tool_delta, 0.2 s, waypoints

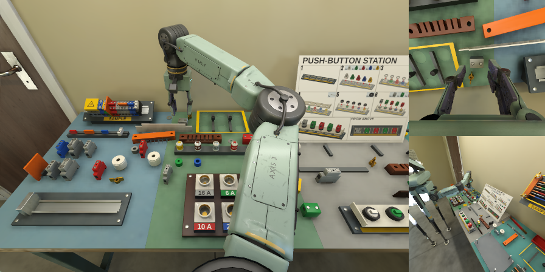R -87 402 572, 0 100 0, -99 0 11, 47. Base. Camera 484, 0 69 73, 100 0 0

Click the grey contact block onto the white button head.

R498500514500500500497 B500500500
